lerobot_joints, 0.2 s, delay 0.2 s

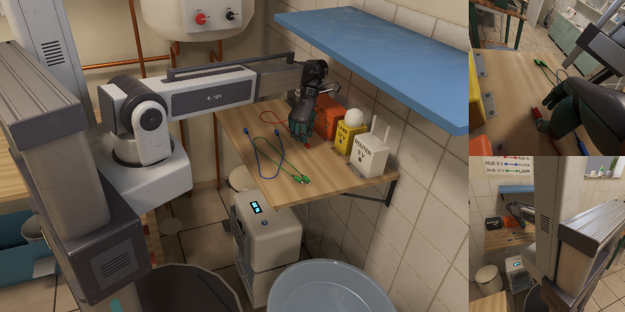R joints 2 83 169 -17 -114 164, 605 -94 40, 8 -13 -99, -97 -24 -5, 27, tips 15 26 122, 21 69 123, 4 69 123, -12 70 119, -27 72 108. Torso joints 699. Base. Camera -253 -761 722, 51 64 -58, 77 -63 -2
{"j1.pos": 2.5, "j2.pos": 83.1, "j3.pos": 168.9, "j4.pos": -17.1, "j5.pos": -114.0, "j6.pos": 163.9, "grip.pos": 29, "thumb_x.pos": 15.0, "thumb_y.pos": 26.4, "thumb_z.pos": 122.1, "index_x.pos": 21.0, "index_y.pos": 69.0, "index_z.pos": 122.9, "middle_x.pos": 4.3, "middle_y.pos": 68.6, "middle_z.pos": 123.0, "ring_x.pos": -12.1, "ring_y.pos": 69.7, "ring_z.pos": 119.1, "little_x.pos": -27.4, "little_y.pos": 72.0, "little_z.pos": 107.9, "t1.pos": 699.3, "forward.pos": 0.0, "left.pos": 0.0, "turn_left.pos": 0.0}

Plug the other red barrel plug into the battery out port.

{"j1.pos": 2.9, "j2.pos": 81.0, "j3.pos": 180.7, "j4.pos": -16.7, "j5.pos": -113.9, "j6.pos": 164.7, "grip.pos": 29, "thumb_x.pos": 14.6, "thumb_y.pos": 26.1, "thumb_z.pos": 122.1, "index_x.pos": 21.0, "index_y.pos": 69.3, "index_z.pos": 122.9, "middle_x.pos": 4.3, "middle_y.pos": 69.1, "middle_z.pos": 123.0, "ring_x.pos": -12.1, "ring_y.pos": 70.1, "ring_z.pos": 119.1, "little_x.pos": -27.4, "little_y.pos": 71.7, "little_z.pos": 108.1, "t1.pos": 699.4, "forward.pos": 0.1, "left.pos": 0.0, "turn_left.pos": 0.0}
